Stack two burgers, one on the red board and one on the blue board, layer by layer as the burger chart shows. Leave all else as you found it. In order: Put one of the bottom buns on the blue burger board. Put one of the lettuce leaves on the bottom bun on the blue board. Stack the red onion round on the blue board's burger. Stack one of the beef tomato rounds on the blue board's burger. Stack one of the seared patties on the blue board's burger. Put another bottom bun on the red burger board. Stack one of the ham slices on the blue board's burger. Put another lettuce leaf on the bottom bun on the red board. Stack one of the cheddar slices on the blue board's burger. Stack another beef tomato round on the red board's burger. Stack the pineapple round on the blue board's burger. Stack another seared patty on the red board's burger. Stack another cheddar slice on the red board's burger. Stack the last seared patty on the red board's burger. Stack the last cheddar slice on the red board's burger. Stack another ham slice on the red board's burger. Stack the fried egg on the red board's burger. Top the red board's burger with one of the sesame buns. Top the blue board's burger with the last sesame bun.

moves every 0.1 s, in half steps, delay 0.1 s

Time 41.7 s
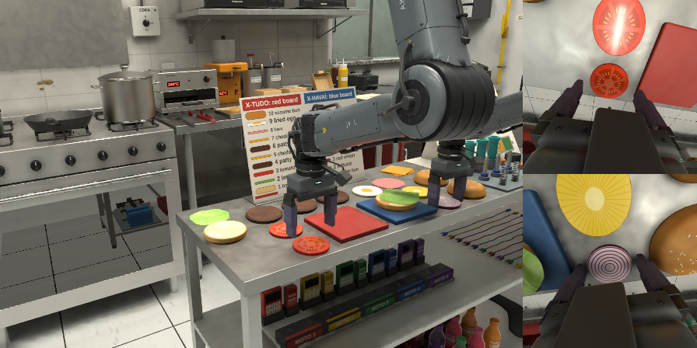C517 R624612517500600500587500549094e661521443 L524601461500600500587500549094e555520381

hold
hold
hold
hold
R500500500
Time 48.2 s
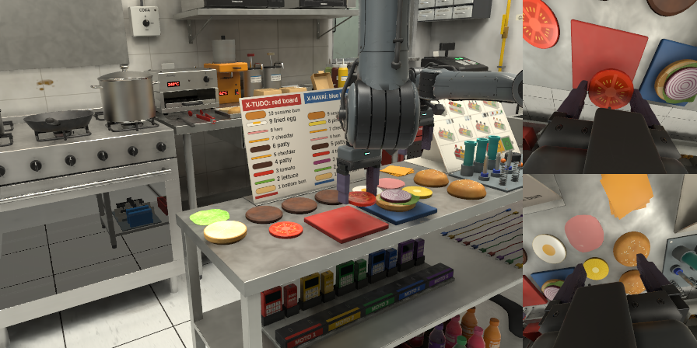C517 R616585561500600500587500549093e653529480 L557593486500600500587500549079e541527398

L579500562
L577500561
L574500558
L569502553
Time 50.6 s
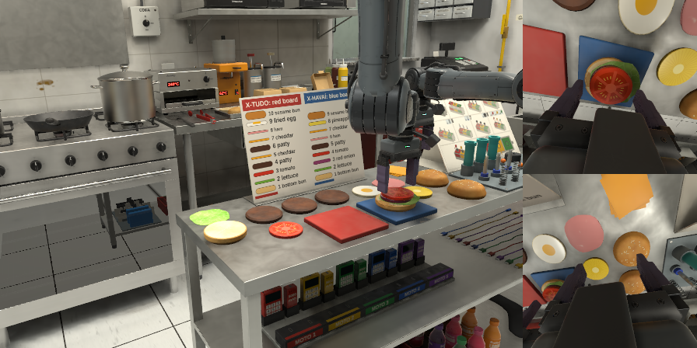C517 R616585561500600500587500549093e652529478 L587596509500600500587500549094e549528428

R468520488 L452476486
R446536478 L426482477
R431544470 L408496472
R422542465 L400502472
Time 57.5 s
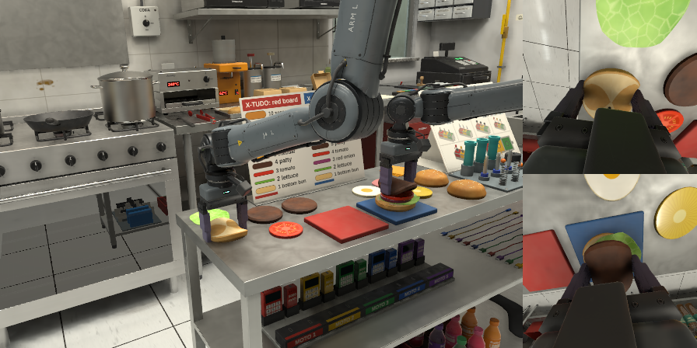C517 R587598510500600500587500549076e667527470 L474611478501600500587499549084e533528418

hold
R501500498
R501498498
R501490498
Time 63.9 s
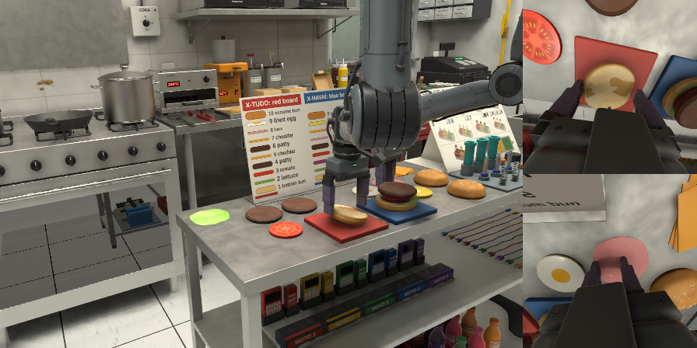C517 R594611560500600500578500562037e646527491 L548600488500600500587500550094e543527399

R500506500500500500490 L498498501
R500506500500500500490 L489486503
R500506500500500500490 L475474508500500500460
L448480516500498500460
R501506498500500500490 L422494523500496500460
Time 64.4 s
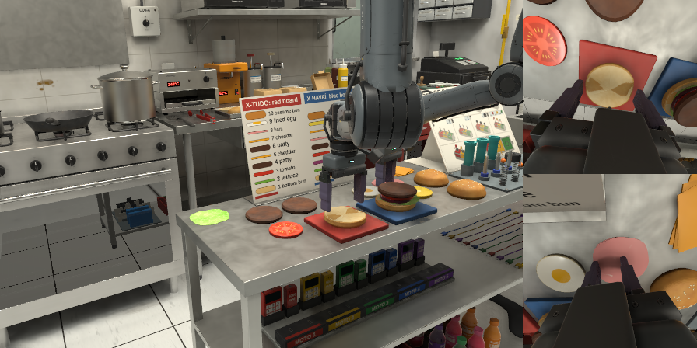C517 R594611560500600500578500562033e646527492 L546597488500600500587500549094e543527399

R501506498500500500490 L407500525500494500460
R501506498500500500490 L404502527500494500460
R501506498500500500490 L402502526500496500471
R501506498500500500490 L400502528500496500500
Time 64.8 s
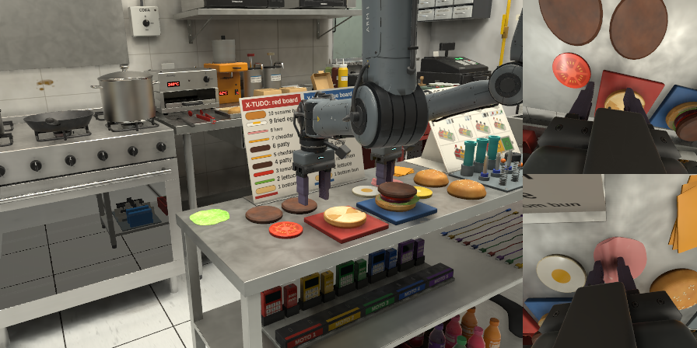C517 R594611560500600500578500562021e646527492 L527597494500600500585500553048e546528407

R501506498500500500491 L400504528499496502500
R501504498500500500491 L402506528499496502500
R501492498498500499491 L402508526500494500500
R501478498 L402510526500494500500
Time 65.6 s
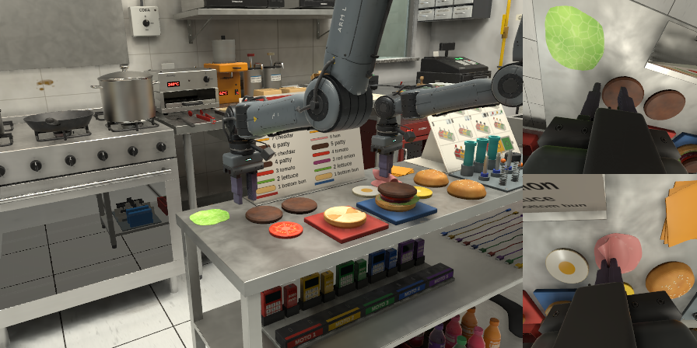C517 R594602560500600500578500562004e646528489 L483601507500600500581500558034e530526433

R495448447 L427508518499496502500
R493458432 L449506514
R495470439 L476504506
R497480456
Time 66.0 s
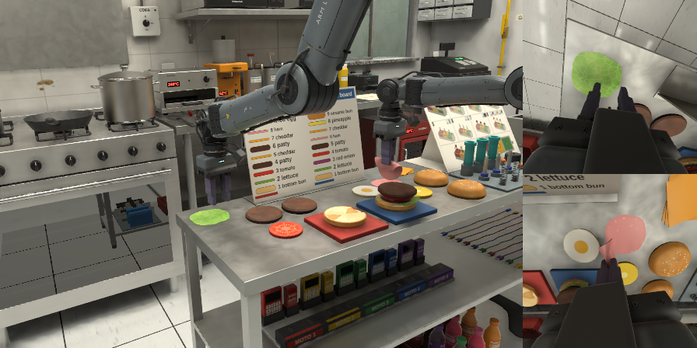C517 R592590547500600500578500562004e651529477 L466602512500600499579500561034e518520444

R499490479
R500498494 L500500500
hold
hold
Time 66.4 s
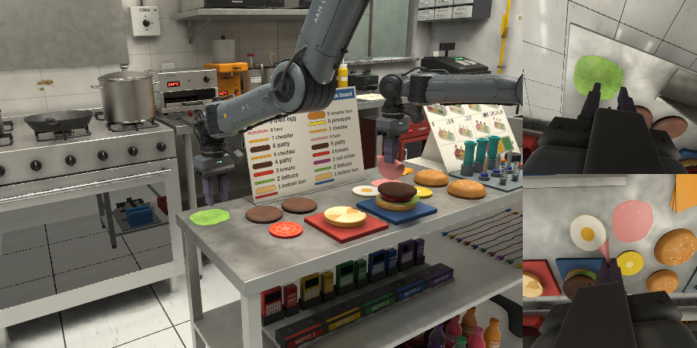C517 R592588543500600500578500562004e652529476 L466603512500600500579500561034e518520443

hold
hold
hold
L501502498
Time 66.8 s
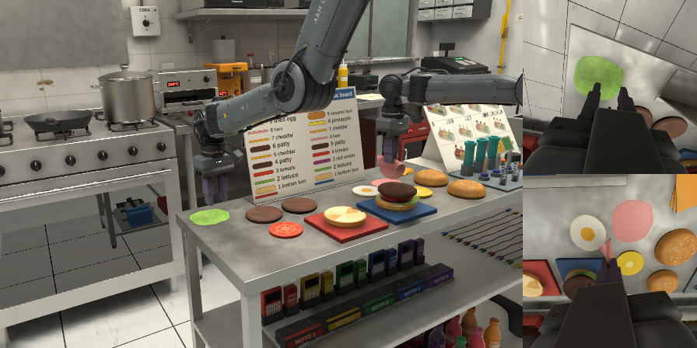C517 R592588543500600500578500562004e652529476 L466603512500600500579500561034e518520443

hold
hold
hold
hold
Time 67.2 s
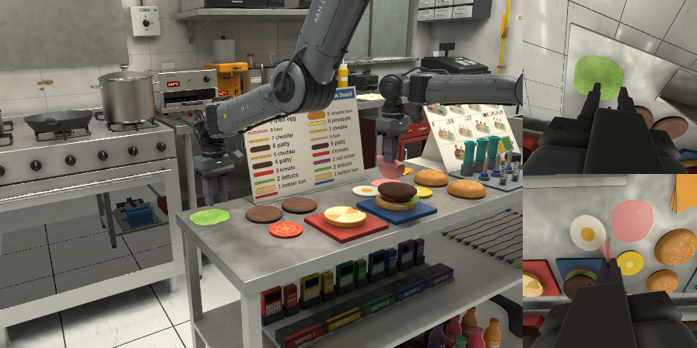C517 R592588543500600500578500562004e652529476 L466603512500600500579500561034e518520443

hold
hold
R504488486 L501516498500510500500
R506474470 L501530498500518500500
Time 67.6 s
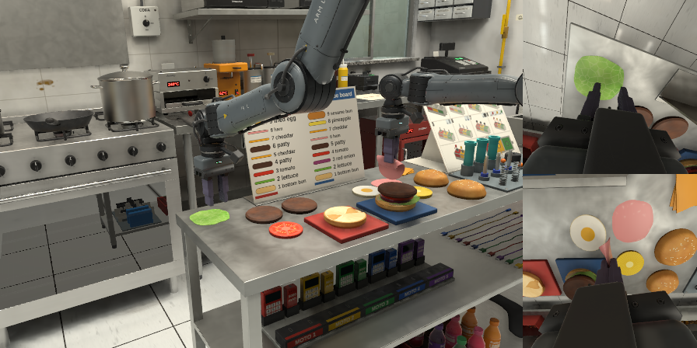C517 R592588543500600500578500562004e652529476 L466603512500600500579500561034e518520443

R512466447 L501534496500516500500
R516466430 L501528496500512500500
R517478418 L501522498
R514492415 L502516499502502501500
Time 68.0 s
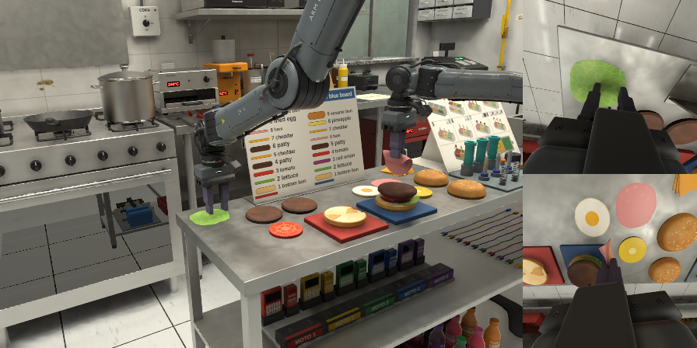C517 R595580530500600500578500562004e661527466 L466610511500600500586500551034e515518445

R499506425 L502508501
R481518437 L502504501500500500490
R467524452 L500504500498500499490
R460526463 L502504501500500500490
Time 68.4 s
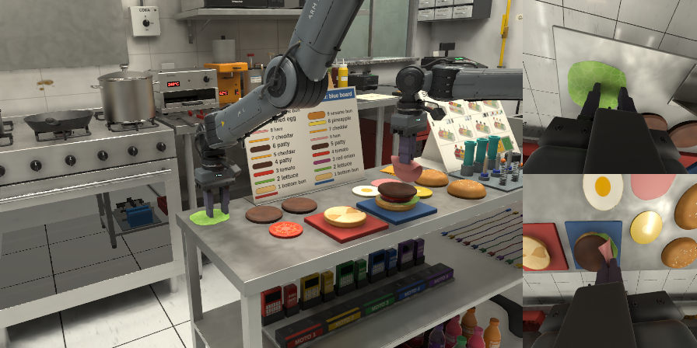C517 R593582514500600500578500562004e668526466 L466611511500600500586500550034e515518445

R457526466
R459524467 L502504499
R464522470 L502504499500500500490
R471520476 L502504499500500500490
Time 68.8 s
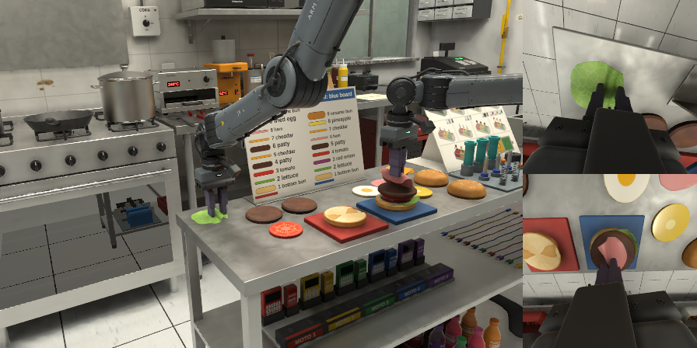C517 R584588507501600500578500562004e666527471 L466611511500600500586500550024e515518445

R490522491 L502504499500500500490
R505524503
R512524509 L503504497498500499493
R511520507499500502536 L503502497
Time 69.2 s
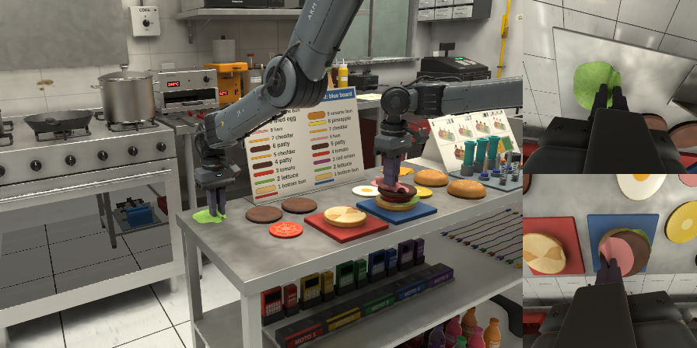C517 R582593506500600500578500562004e665527472 L466611511499600500586500550014e515518445

R507512504 L502492499
L502476499
L500454500501500498497
L502440501
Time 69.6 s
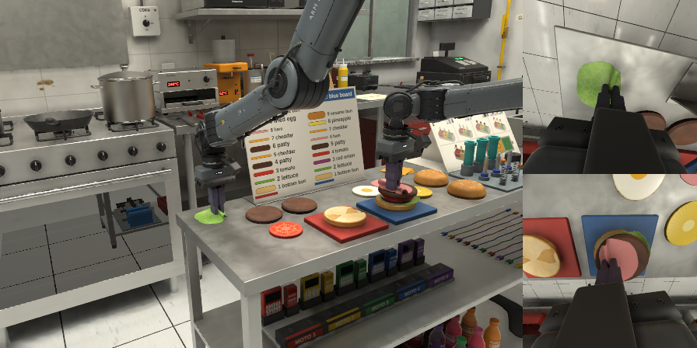C517 R583595506499600500578501562004e665527471 L466609511500600500586500550007e516519444

L511432499500500500500
L524430494
L549440486
L567454482500500500509
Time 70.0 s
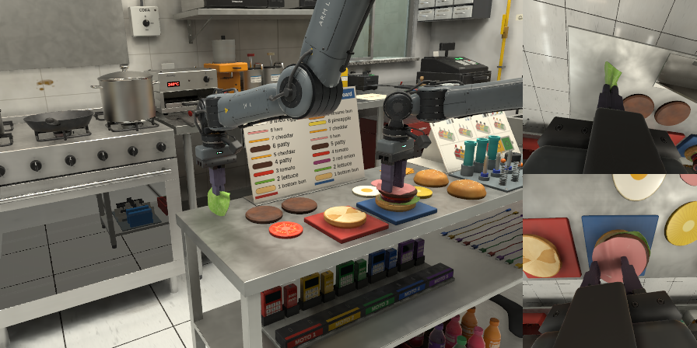C517 R583595507499600500578501562040e665527471 L470592510500600500587500550003e525524438

L564468484
R500498500 L546478489
R498484499 L524488496
R499468502500498500500
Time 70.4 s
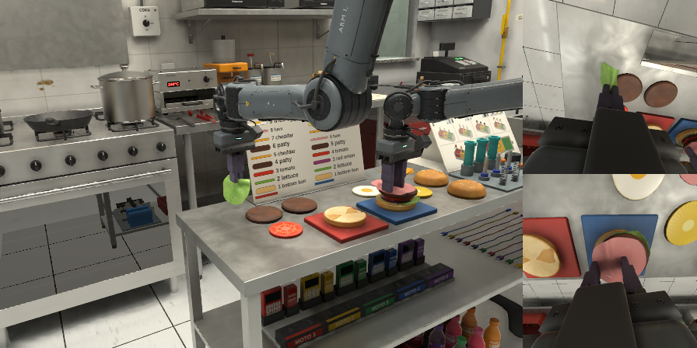C517 R583595506500600500578500562040e665527471 L482586507500600500587500550004e532526433

R504456516
R510454534500496500500
R521472561500496500500
R530492584501494498500
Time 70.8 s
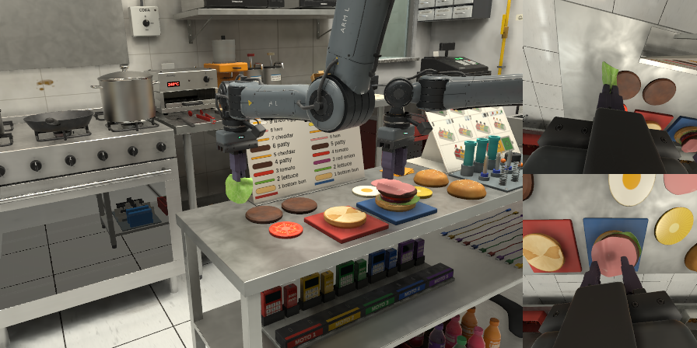C517 R585585512499600500577501564040e664527468 L482586507500600500587500550004e533526433

R535500598501494498500
R535500602500494500500
R535502602500494500500
R535502604502494501500
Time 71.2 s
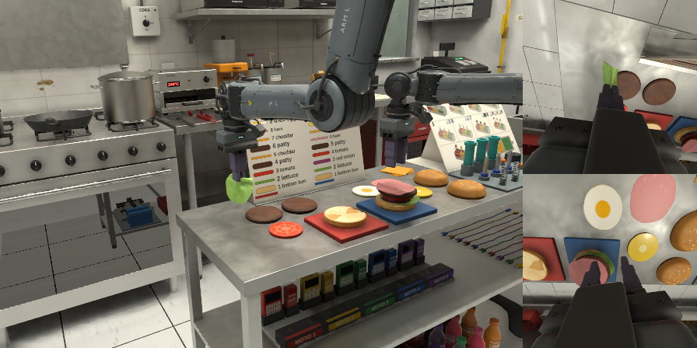C517 R593585533500600499574501568040e655528470 L482586507500600500587500550004e533526433

R534500606502494501500
R535500604501494498500
R535500602501494498500
R535500602502496501500
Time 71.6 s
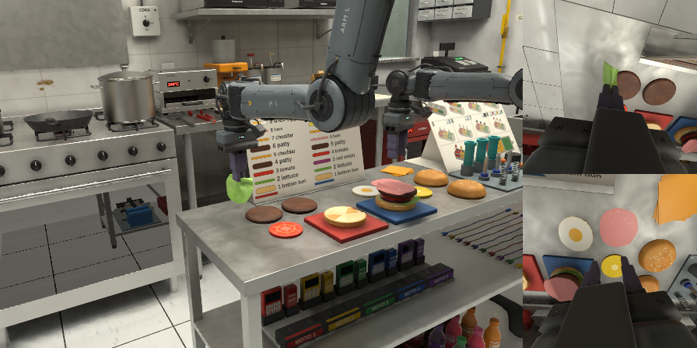C517 R600586553500600499571501571040e648529478 L482586507500600500587500550004e533526433

R535500602502494501500
R535500602
R534504600501494498500
R532514593500494500500
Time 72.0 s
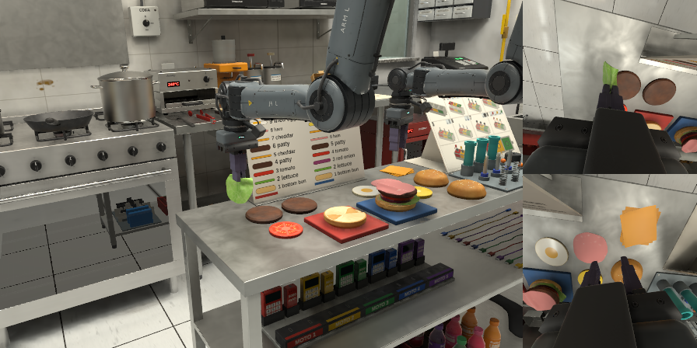C517 R609586579500600499568501574040e643525499 L482586507500600500587500550004e533526433

R524538568502496501500
R514560541502496501500
R507564514502496501500
R501554502502496501500
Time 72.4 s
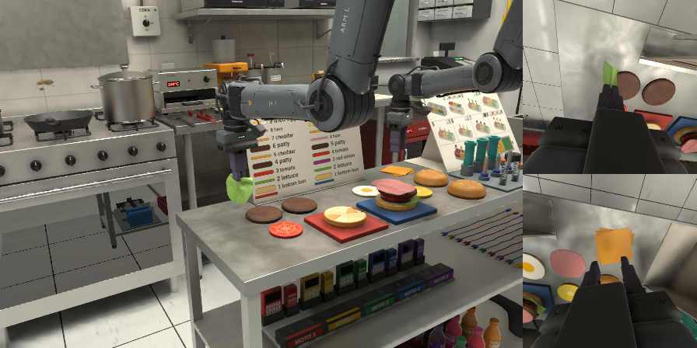C517 R613596592500600499565501576040e645522511 L482586507500600500587500550004e533526433

R501532498
hold
hold
hold
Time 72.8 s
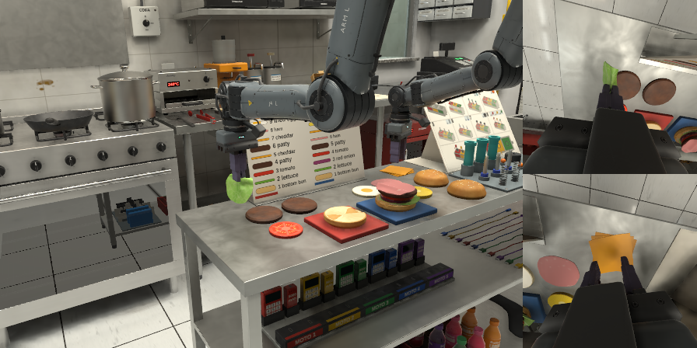C517 R613601592499600500563500577040e645521512 L482586507500600500587500550004e533526433

hold
hold
R498518499 L517500490
R497534497501498498500 L539498479
R499534496 L564500467
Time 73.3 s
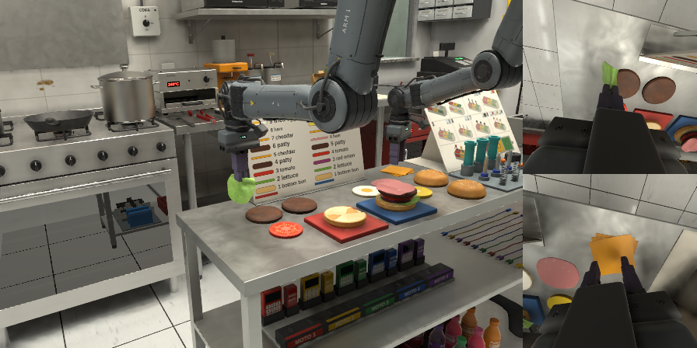C517 R613604592500600500563500577040e645521512 L485585506500600500587500550004e534527432

R499528498 L578500460
R498522499 L586500454
R500518500 L589500453
L591500453
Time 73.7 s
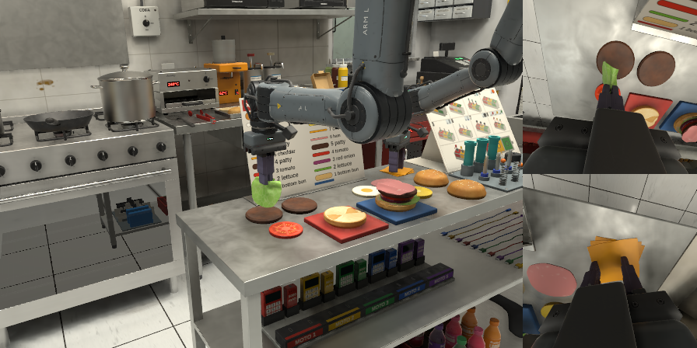C517 R613610591500600500563500578040e644520515 L502585496499600500586500550004e544529419

R502504499500500500497 L589500453
R501506498500500500496 L589500453
R502506499500500500509 L588500455
L584502464
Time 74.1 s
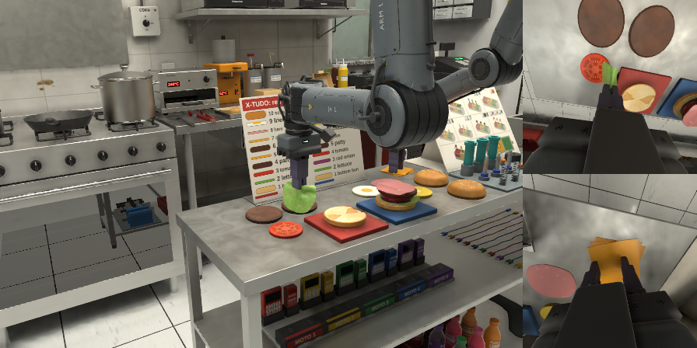C517 R613610591500600500562500578040e644519515 L525585485499600500586500550004e552526398

L577506474
L569514495
L563524512
L556528525
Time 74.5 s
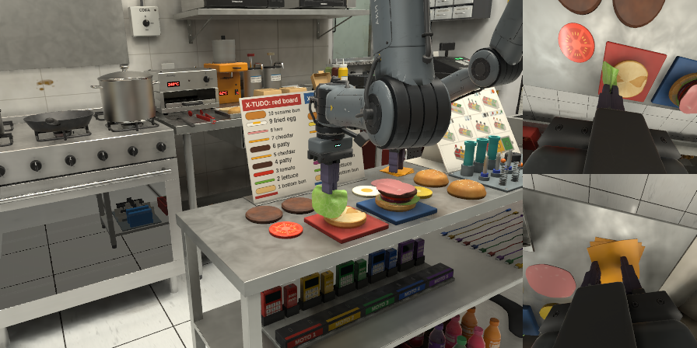C517 R613610592500600500562500578038e644520515 L541588483499600500586500550004e546525393

L551528528
L547528527
L545528526
L542526523
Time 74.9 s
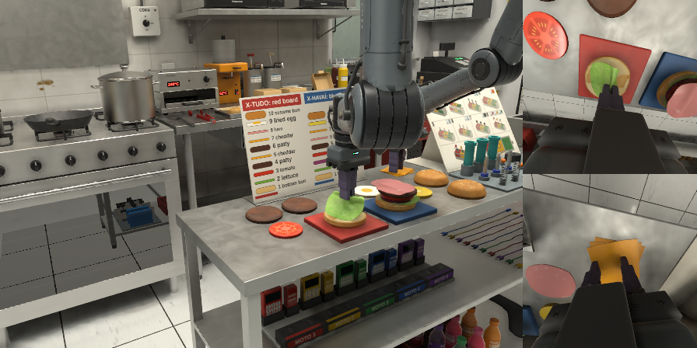C517 R613610592500600500562500578038e644520515 L551595489500600500586500550004e542527399

L534522519
L514518508
L497518497
L489518493
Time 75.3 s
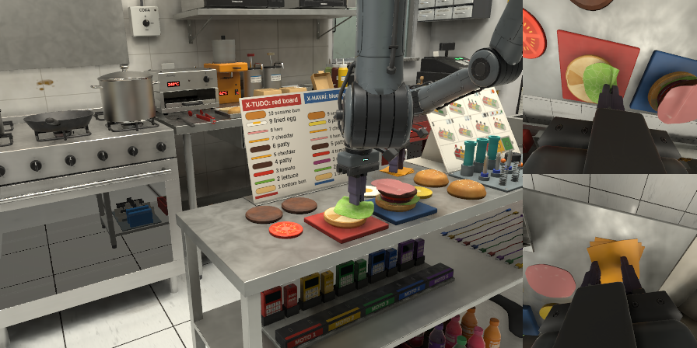C517 R613610592500600500562500578038e644520515 L555599491500600500587500550004e541527403

L489518493
L489516493
L491514494500500500532
L495510497
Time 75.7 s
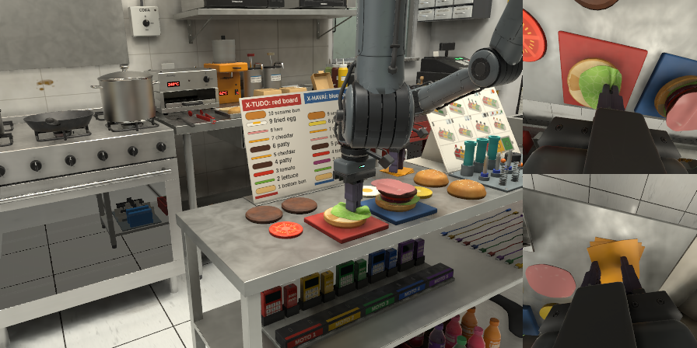C517 R613610592500600500562500578038e644519515 L553603490500600501587500550004e541527402

L499506498
hold
hold
hold
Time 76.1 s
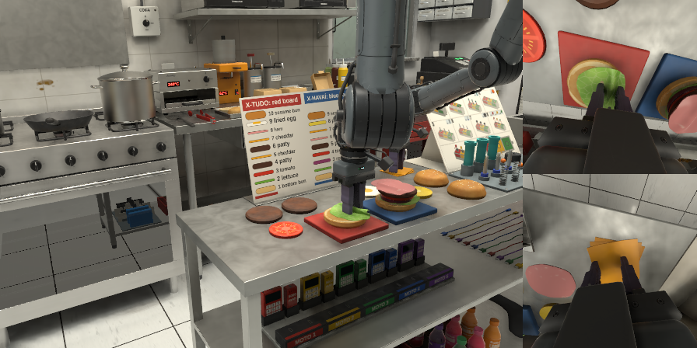C517 R613610592500600500562500578038e644520515 L553603490500600500587500550036e541527402

hold
hold
L499498498
L498486499
L498474499
